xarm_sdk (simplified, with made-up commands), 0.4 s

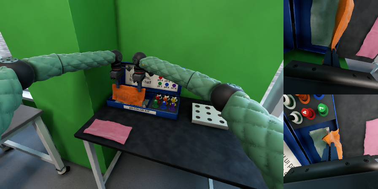R 952 83 961, 0 0 -100, -97 24 0, 3. L 992 241 963, 0 0 -100, -97 24 0, 2. Base. Camera 158 10 1387, 86 6 -50, 8 -100 0
right.set_servo_cartesian([952.5, 82.6, 960.9, -180.0, 0.0, -104.0])
right.set_gripper_position(23)
left.set_servo_cartesian([992.0, 240.5, 962.5, -179.8, 0.2, -104.1])
left.set_gripper_position(18)
base.move(0.0, 0.0, 0.0)

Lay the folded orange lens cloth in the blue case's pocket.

right.set_servo_cartesian([956.1, 81.8, 932.3, -180.0, -0.1, -104.0])
right.set_gripper_position(27)
left.set_servo_cartesian([995.5, 240.3, 934.1, -179.8, 0.4, -104.1])
left.set_gripper_position(24)
